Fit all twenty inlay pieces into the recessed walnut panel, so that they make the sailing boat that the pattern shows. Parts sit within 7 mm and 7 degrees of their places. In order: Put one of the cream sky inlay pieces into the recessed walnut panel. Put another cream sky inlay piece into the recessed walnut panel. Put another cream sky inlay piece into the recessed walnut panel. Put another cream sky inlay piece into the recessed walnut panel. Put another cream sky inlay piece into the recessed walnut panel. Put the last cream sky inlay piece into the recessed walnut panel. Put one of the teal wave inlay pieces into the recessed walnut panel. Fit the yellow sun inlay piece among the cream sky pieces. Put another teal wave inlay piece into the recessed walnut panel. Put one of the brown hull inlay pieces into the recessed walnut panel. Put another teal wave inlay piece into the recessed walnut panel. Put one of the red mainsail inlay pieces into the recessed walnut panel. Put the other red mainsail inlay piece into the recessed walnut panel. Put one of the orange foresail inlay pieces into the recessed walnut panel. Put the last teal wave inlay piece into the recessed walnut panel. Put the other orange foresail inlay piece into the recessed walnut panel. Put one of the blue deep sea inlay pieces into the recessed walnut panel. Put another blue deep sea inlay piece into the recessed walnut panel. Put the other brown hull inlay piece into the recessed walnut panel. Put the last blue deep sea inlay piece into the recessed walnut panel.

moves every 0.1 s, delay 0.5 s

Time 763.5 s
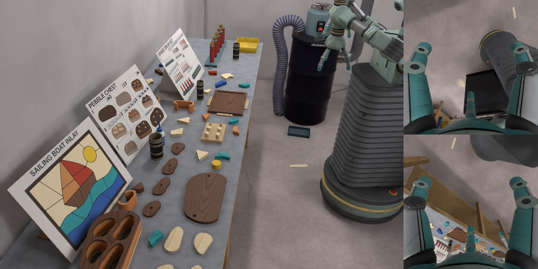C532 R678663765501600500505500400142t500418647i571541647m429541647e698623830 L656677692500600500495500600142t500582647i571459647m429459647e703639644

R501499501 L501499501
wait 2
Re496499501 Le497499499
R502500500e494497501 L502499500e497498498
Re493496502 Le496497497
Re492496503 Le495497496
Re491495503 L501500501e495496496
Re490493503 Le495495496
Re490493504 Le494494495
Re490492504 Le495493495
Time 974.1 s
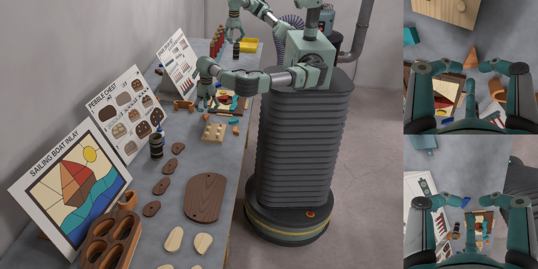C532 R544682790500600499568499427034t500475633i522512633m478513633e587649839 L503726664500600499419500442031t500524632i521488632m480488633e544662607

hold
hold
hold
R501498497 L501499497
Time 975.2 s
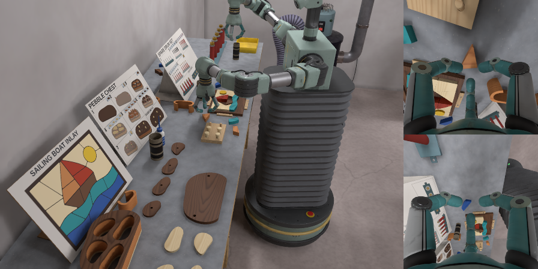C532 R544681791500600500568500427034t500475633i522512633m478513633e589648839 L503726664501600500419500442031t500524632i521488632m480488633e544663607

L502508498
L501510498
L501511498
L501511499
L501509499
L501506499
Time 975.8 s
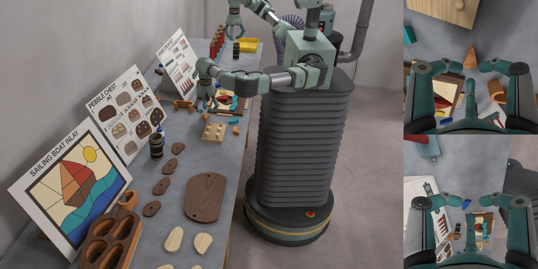C532 R544681791500600500568500427034t500475633i522512633m478513633e588648839 L503728664500600500419500442031t500524632i521488632m480488633e544664607

hold
hold
hold
Lt500496500i497502500m504502500
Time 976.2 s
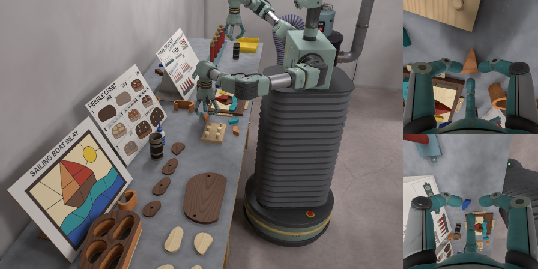C532 R544681791500600500568500427034t500475633i522512633m478513633e588648839 L503731664500600500419500442031t500524632i521488632m480488633e544666607

Lt500495500i496503500m505503500
hold
Lt500496500i496502500m505503499
Lt500501500i499500500m501501499
Lt500499499i497502498m503502498
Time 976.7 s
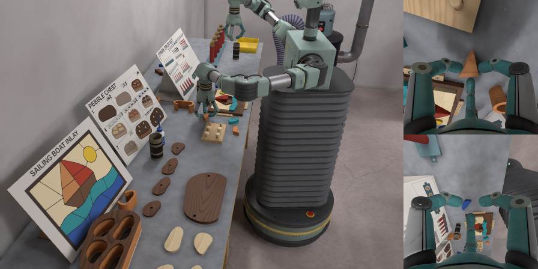C532 R544681791500600500568500427034t500475633i522512633m478513633e588648839 L503733664500600500419500442030t500523632i520488632m481489633e544667607

L501498499t500499498
L501491499t500499499
L502482501500502500500
L505470506500510500500i497501498
L509463513500522500500
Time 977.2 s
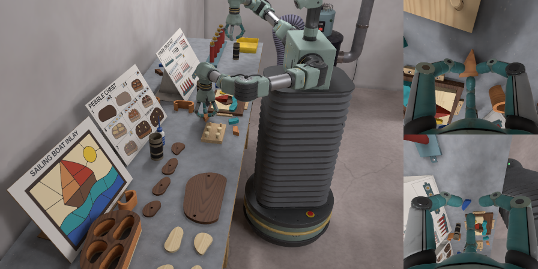C532 R544681791500600500568500427034t500475633i522512633m478513633e588648839 L503733664500600500419500442023t500520633i517490633m484491633e544667607

L513467521500536500500
L516477527500545500500
L518489529500551499500
L518495530500553499500
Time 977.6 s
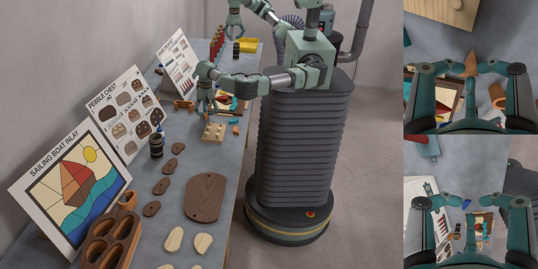C532 R544681791500600500568500427034t500475633i522512633m478513633e588648839 L504726665500600500415500448023t500520633i517490632m484491633e544663607

L519498530500553500500
L519498531501553500500
L519499531500553500500
L518500531500553500500
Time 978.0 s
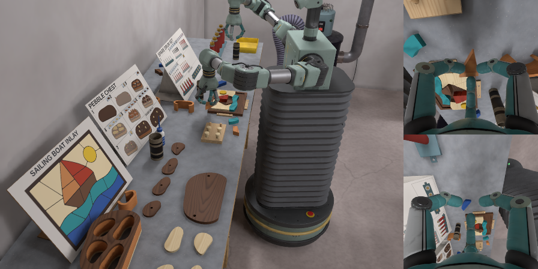C532 R544681791500600500568500427034t500475633i522512633m478513633e588648839 L508719673500600500400500493023t500520633i517490632m484491633e543655612

L518502530500552500500
L517505528501549500500
L516508524501542499500
L513509519501535500500
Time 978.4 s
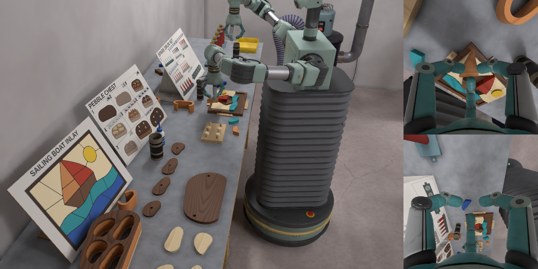C532 R544681791500600500568500427034t500475633i522512633m478513633e588648839 L515718686500600500422500563023t500520633i517490632m484491633e540652620

L509508513500524500500
L506505508500516500500
hold
hold
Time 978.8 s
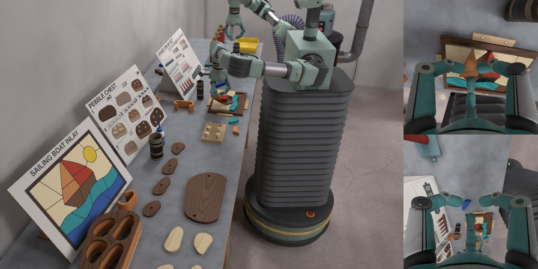C532 R544681791500600500568500427034t500475633i522512633m478513633e588648839 L521721696500600500470500595023t500520633i517490632m484491633e538650628

hold
L502501498
L502503498
L502504498
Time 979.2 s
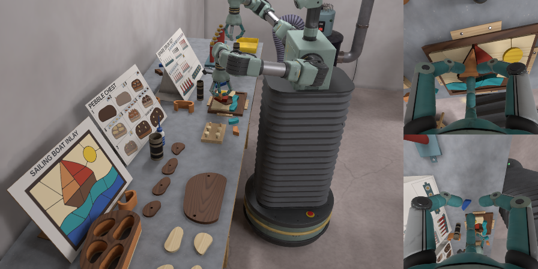C532 R544681791500600500568500427034t500475633i522512633m478513633e588648839 L523723699500600500488500599023t500520633i517490632m484491633e537651632

L502504498
L502505498
L502505499
L501506499
L501506499
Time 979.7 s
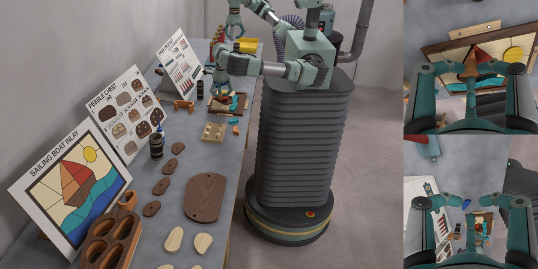C532 R544681791500600500568500427034t500475633i522512633m478513633e588648839 L523724699501600500488500599023t500520633i517490632m484491633e537652631

L501506499
L502505499i498501499m503502498
L502505499
L501505499
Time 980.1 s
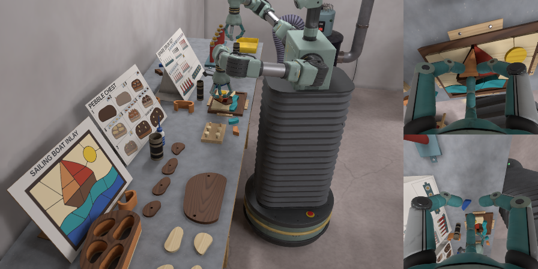C532 R544681791500600500568500427034t500475633i522512633m478513633e588648839 L523726699500600500488500599023t500520633i517490632m484491633e537653631

L500503500
L499501501
hold
L500499500
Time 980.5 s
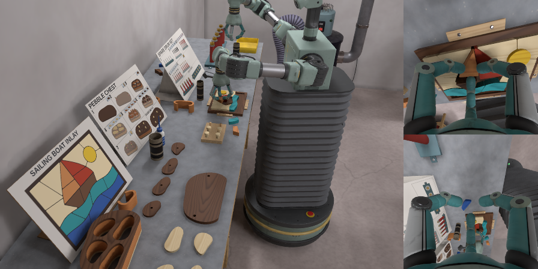C532 R544681791500600500568500427034t500475633i522512633m478513633e588648839 L523729699501600500488500599023t500520633i517490632m484491633e537655631

hold
hold
Lt500499500i499500500m501501499
Lt500499500i499500500m501500500
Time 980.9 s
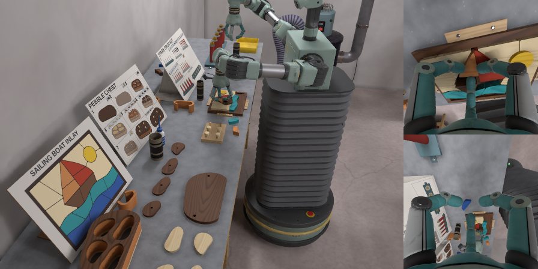C532 R544681791500600500568500427034t500475633i522512633m478513633e588648839 L523730699501600500488500599023t500520633i517491632m484491633e536656632

Lt500502500i501499500m499499500
Lt500504500i503499500m497498500
hold
Lt500502500i501499500m498499500
hold
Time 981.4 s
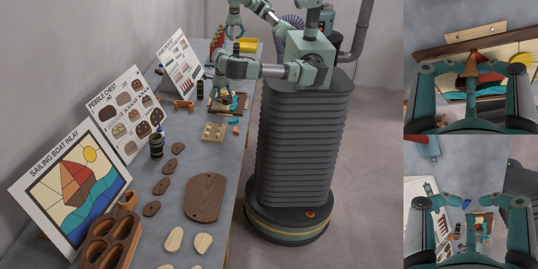C532 R544681791500600500568500427034t500475633i522512633m478513633e588648839 L523730700501600500488500599023t500520633i517490633m484491633e536656632

hold
L501497499
L501495499
L501493499t500499500m498499500
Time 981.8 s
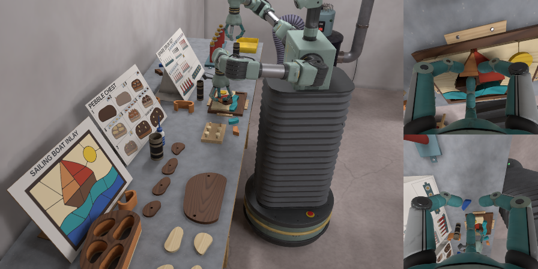C532 R544681791500600500568500427034t500475633i522512633m478513633e588648839 L523730700501600500488500599029t500524633i520489633m482490633e536656632

L501491499m499499500
L501491499
hold
hold
hold
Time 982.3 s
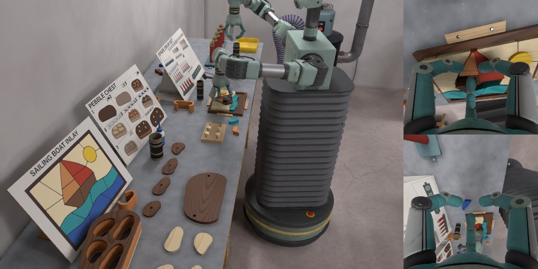C532 R544681791500600500568500427034t500475633i522512633m478513633e588648839 L523729700501600500488500599029t500523633i520489633m481489633e537655632

L503494493500501500500t500504500i504498500m496498500
L505490486500503500500
L509488470500505500500
L513489455500508500500
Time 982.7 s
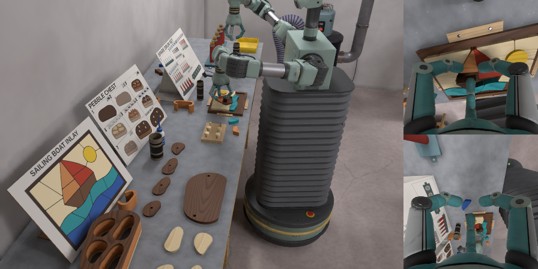C532 R544681791500600500568500427034t500475633i522512633m478513633e588648839 L523727700500600500488500599029t500523633i520489633m481489633e537654632

L517493440500510500500
L519496433500511500500
L520499432500511500500
L519501435500511500500
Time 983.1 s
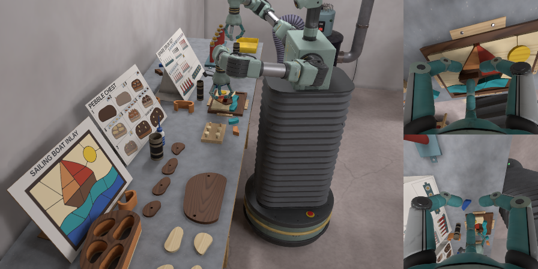C532 R544681792500600500568500427034t500475633i522512633m478513633e588648839 L524724693500600500492500600037t500526633i523487633m477487633e538652627

L516505445500510499500
L513508456500508499500
L509509470499505500500
L506508481499503500500
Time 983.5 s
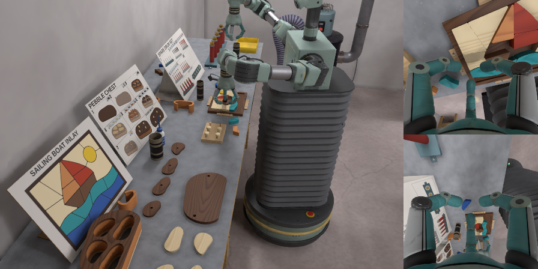C532 R544681791500600500568500427034t500475633i522512633m478513633e588648839 L530723673500600500504500600037t500527632i523487633m477487633e547649606

L503504490
L502501496
hold
hold
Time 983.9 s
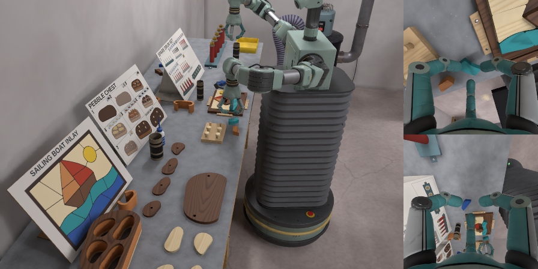C532 R544681791500600500568500427034t500475633i522512633m478513633e588648839 L534726656500600501515499599037t500527632i523487633m477487633e557651591

hold
hold
hold
L501499500
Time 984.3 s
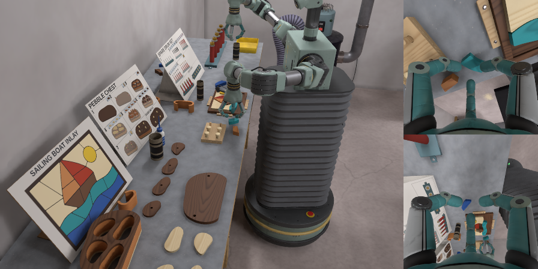C532 R544681791500600500568500427034t500475633i522512633m478513633e588648839 L535727653500600500516500599037t500527632i523487633m477487633e558651589

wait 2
L501502499
L501505499
L501509499
L500510499
L500511499
L501511499
L502509499
L501506500
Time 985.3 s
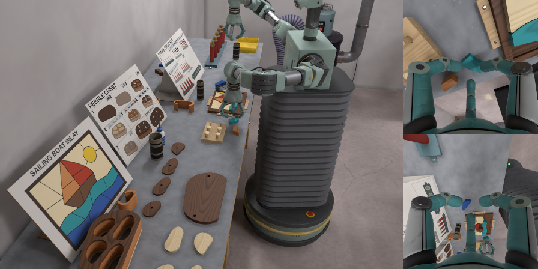C532 R544681791500600500568500427034t500475633i522512633m478513633e588648839 L535729653500600500516500599037t500527632i523487633m477487633e558653589

L501502500
hold
hold
Lt500494500i496502500m504502500
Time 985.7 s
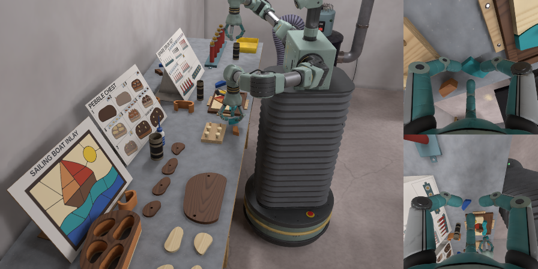C532 R544681791500600500568500427034t500475633i522512633m478513633e588648839 L535733653501600500516500599037t500527632i523487633m477487633e557655589

Li495502500m505503500
Lt500495500i495502500
Lt500497500i495503500m505503500
Lt500502499i499501499m501501499
Lt500500498i497502497m504502497
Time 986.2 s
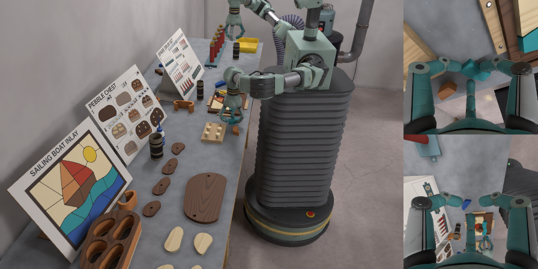C532 R544681791500600500568500427034t500475633i522512633m478513633e588648839 L535734653500600500516500599037t500526633i523487633m477487633e557656589

L501499499
L501491500t500497499i498501499m503502498
L501482502
L499468511500495501500
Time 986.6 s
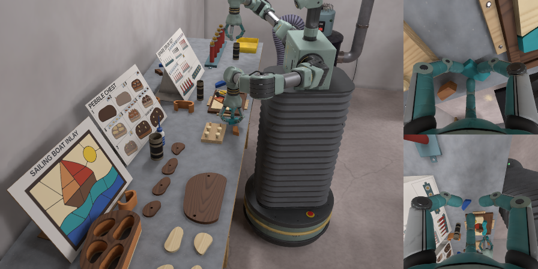C532 R544681791500600500568500427034t500475633i522512633m478513633e588648839 L535734653500600500516500599028t500522633i519489634m480489634e557656589

L498460524500489501500m503503499
L497466544500480500500
L498479560500474500500
L500492569500469500500
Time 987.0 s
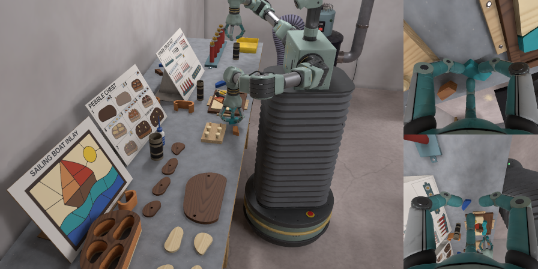C532 R544681791500600500568500427034t500475633i522512633m478513633e588648839 L535731653500600500516500599028t500523633i518490632m481489633e557654589

L505497572501467500500
L511499571501466500500
L517499569501467501500
L522501565500468501500i499501500m503504498
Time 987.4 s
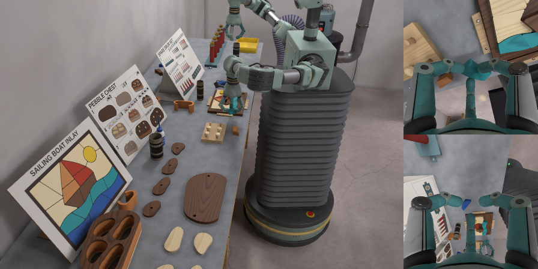C532 R544681791500600500568500427034t500475633i522512633m478513633e588648839 L534720664500600500499500600028t500523633i518490632m481489633e551648600

L525503561501469501500
L524509551501474500500
L520513540501479500500
L515513526501486500500
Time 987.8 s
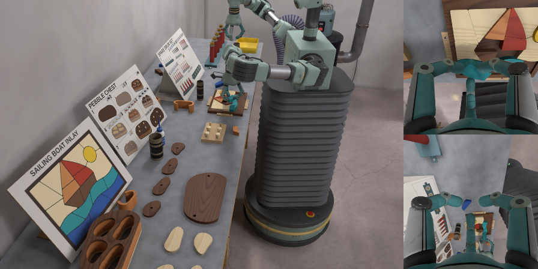C532 R544681791500600500568500427034t500475633i522512633m478513633e588648839 L536719693500600500455500589028t500523633i518490632m481489633e539651624

L510509515501491500500
L506504506
L503501502
hold
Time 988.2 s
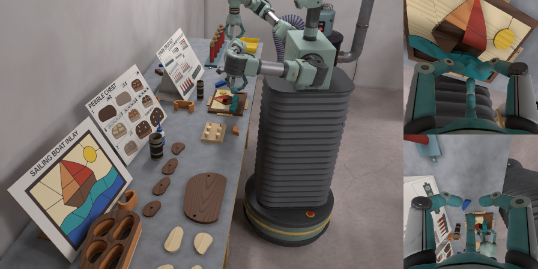C532 R544681792500600500568500427034t500475633i522512633m478513633e588648839 L544722711500600500430500572028t500523633i518490632m481489633e535656644

hold
hold
L501500498500502499500
L502501498500504498500
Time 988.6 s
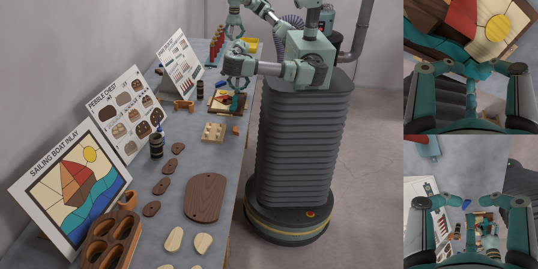C532 R544681791500600500568500427034t500475633i522512633m478513633e588648839 L547725717500600500423500564028t500523633i518490632m481489633e534658648

L502503498500505498500
L502503498
L501504499
L501506499
L501507499
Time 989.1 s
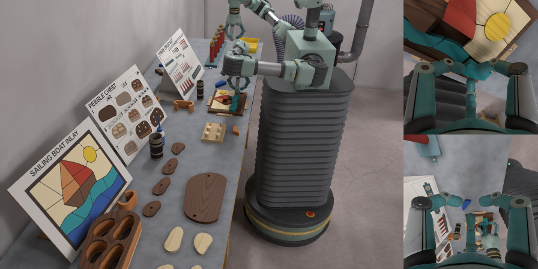C532 R544681791500600500568500427034t500475633i522512633m478513633e588648839 L547725717501600500424500565028t500523633i518490632m481489633e534659648

L501507499
L501504498
L500501498
hold
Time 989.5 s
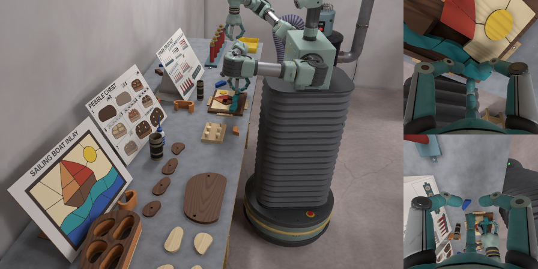C532 R544681791500600500568500427034t500475633i522512633m478513633e588648839 L547727717502600500426502568028t500523633i518490632m481489633e534660648

hold
L501500499
L501502499
hold
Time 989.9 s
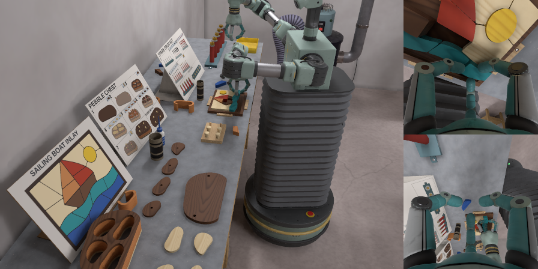C532 R544681791500600500568500427034t500475633i522512633m478513633e588648839 L547730717502600500426502568028t500523633i518490632m481489633e534662648

L500500500
hold
hold
hold
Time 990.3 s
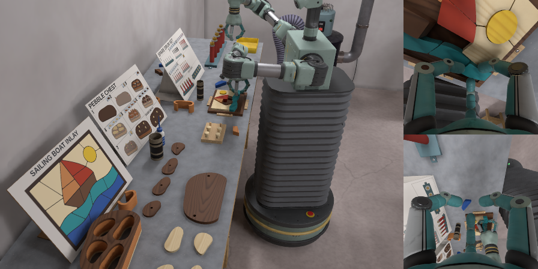C532 R544681791500600500568500427034t500475633i522512633m478513633e588648839 L547730717502600500426502568028t500523633i518490632m481489633e534662648

Lt500498499i500501500m502503498
Lt500499500m501501500
Lt500501500i501499500m499500500
Lt500502500i502498500m498499500
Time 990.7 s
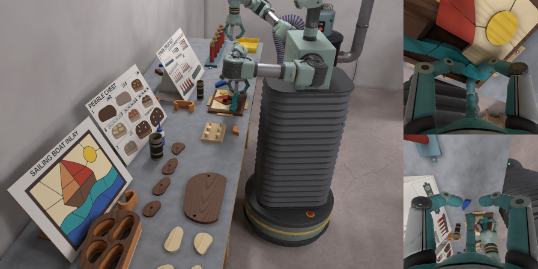C532 R544681791500600500568500427034t500475633i522512633m478513633e588648839 L546730717502600500426502568028t500523633i518490632m481489633e534662648

Lt500503500i503498500m497498500
Lt500502500i503498500
Lm499499499
Lm500500499
hold
L501497499
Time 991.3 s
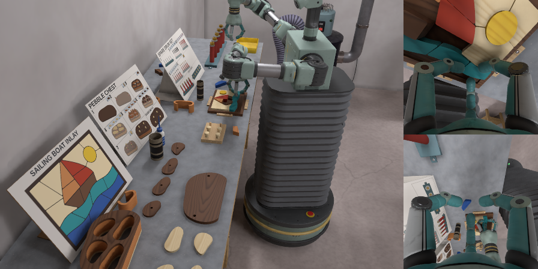C532 R544681791500600500568500427034t500475633i522512633m478513633e588648839 L546730717502600500426501568030t500524633i519489633m480488633e534662648

L501494499
L501491499
L502491499
L502493499
hold
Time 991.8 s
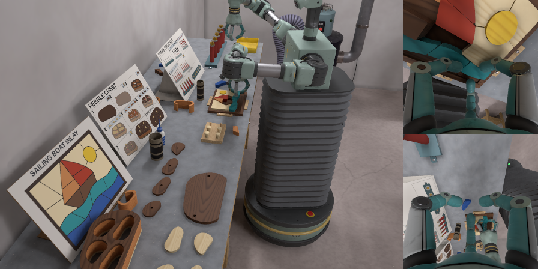C532 R544681791500600500568500427034t500475633i522512633m478513633e588648839 L546730717502600500426502568034t500526633i522488633m478487633e534662648

hold
hold
L500494494
L499488486
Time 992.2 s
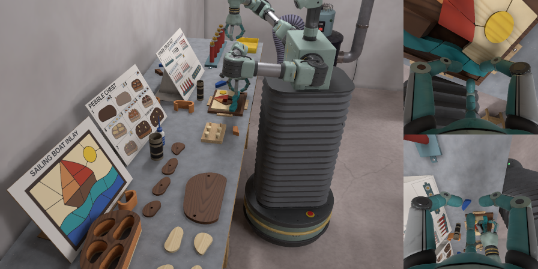C532 R544681791500600500568500427034t500475633i522512633m478513633e588648839 L547728717502600500426501568034t500526633i522488633m478487633e534660648

L498486469500498500500
L496487453500497500500
L495492438500496500500
L494495430500495500500
L494498426500495500500
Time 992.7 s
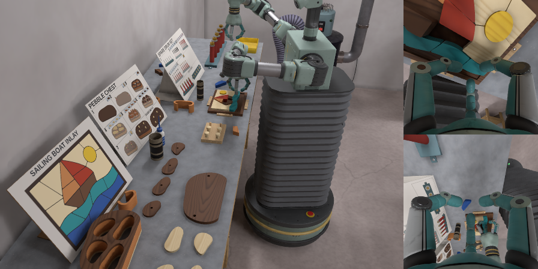C532 R544681791500600500568500427034t500475633i522512633m478513633e588648839 L546727716502600500426502568034t500526633i522488633m478487633e534659646

L494499426500495500500
L494499427500495501500
L494499427499495501500
L494499426499495501500
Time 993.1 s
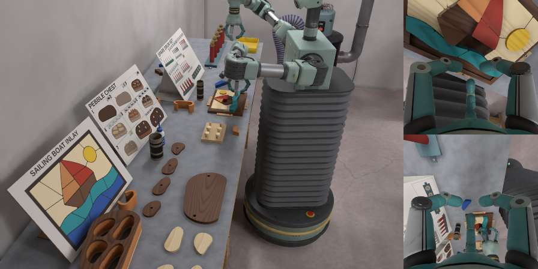C532 R544681791500600500568500427034t500475633i522512633m478513633e588648839 L544723695502600501423501564034t500526633i522488633m478487633e538656626

L493499426499495500500
L494499428500495500500
L494500432500496501500
L495503441499497501500
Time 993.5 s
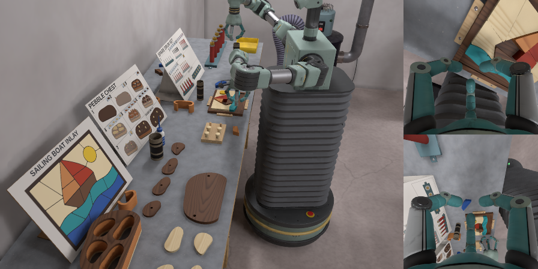C532 R544681791500600500568500427034t500475633i522512633m478513633e588648839 L541723669501600501419500559034t500526633i522488633m478487633e550656599

L496505453499497500500
L497506468
L499507481
L500505491
